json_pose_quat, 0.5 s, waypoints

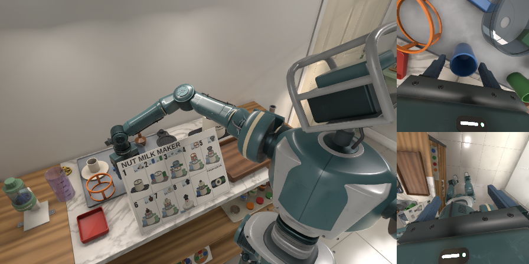R 333 -115 1419, 0 0 -100, 0 -100 0, 110. L -189 683 943, 1 0 -100, 100 -6 1, 78. Base. Camera -530 -31 1734, 59 52 -62, 66 -75 0
{"right": {"position": [0.333, -0.115, 1.419], "rotation": [0.000, -1.000, 0.000, 0.000], "gripper": 0.110}, "left": {"position": [-0.189, 0.683, 0.943], "rotation": [0.001, 0.727, 0.687, 0.003], "gripper": 0.078}, "base": [0.000, 0.000, 0.000]}

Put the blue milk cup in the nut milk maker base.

{"right": {"position": [0.333, -0.116, 1.419]}, "left": {"position": [-0.190, 0.683, 0.943], "gripper": 0.052}}
